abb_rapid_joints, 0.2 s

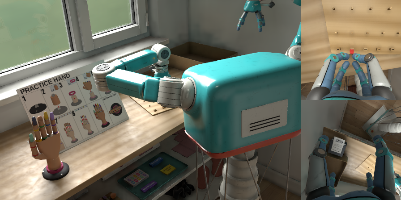R joints 130 78 -93 92 -57 105 131, 438 -324 328, 0 0 -100, 0 100 0, 126, tips 0 -73 123, 72 0 123, 0 72 123, -72 0 123. L joints 80 55 -61 119 -88 96 44, 401 176 81, 0 0 -100, 81 -59 -1, 15, tips 0 14 123, 14 0 123, 0 -14 123, -14 0 123. Torso joints 297. Base. Camera -936 692 797, 84 -28 -46, -35 -93 -7
T_ROB_R: MoveAbsJ [129.8,78.0,-93.1,91.6,-57.2,105.2,131.4], vmax, fine, tool0;
T_ROB_R: g_MoveTo 126.1;
T_ROB_R: Set_thumb [0.0,-72.6,123.2];
T_ROB_R: Set_index [72.4,0.0,123.3];
T_ROB_R: Set_middle [0.0,72.4,123.3];
T_ROB_R: Set_ring [-72.4,0.0,123.3];
T_ROB_L: MoveAbsJ [80.2,55.4,-60.5,119.1,-88.0,96.4,44.2], vmax, fine, tool0;
T_ROB_L: g_MoveTo 14.9;
T_ROB_L: Set_thumb [0.0,14.2,122.8];
T_ROB_L: Set_index [14.0,0.0,122.9];
T_ROB_L: Set_middle [0.0,-14.1,123.2];
T_ROB_L: Set_ring [-14.0,0.0,122.6];
Set_torso [297.1];
Set_base [0.0,0.0,0.0];

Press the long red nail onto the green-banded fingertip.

T_ROB_L: MoveAbsJ [79.2,54.6,-61.4,118.9,-89.8,95.4,44.2], vmax, fine, tool0;
T_ROB_L: g_MoveTo 15.2;
T_ROB_L: Set_thumb [0.0,13.7,122.7];
T_ROB_L: Set_index [14.0,0.0,122.8];
T_ROB_L: Set_middle [0.0,-14.4,123.4];
T_ROB_L: Set_ring [-13.5,0.0,122.3];
Set_base [0.0,0.1,0.0];
